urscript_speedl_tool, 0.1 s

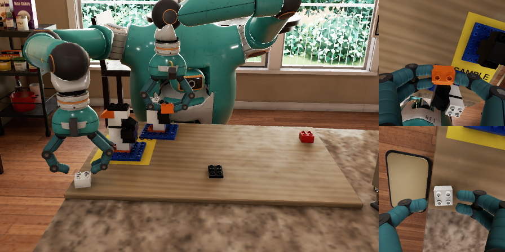R -225 398 716, -1 100 0, 98 1 18, 43, tips 0 -31 129, 12 29 131, -12 29 131. L -52 333 916, -1 100 1, -99 -1 -15, 26, tips 0 23 129, 12 -20 130, -12 -20 130. Base. Camera 438, 0 38 93, 100 -1 0

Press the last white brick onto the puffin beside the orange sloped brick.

speedl(in_tool([0.000, 0.000, 0.000, 0.00, 0.00, 0.00]), a=5) # right
rq_move(168) # right
set_thumb([0.000, 0.000, 0.000]) # right
set_index([0.000, 0.000, 0.000]) # right
set_middle([0.000, 0.000, 0.000]) # right
speedl(in_tool([-0.087, 0.028, -0.031, 0.01, -0.02, -1.45]), a=5) # left
rq_move(233) # left
set_thumb([0.000, 0.000, 0.000]) # left
set_index([0.000, 0.000, 0.000]) # left
set_middle([0.000, 0.000, 0.000]) # left
set_base([0.000, 0.000, 0.00])
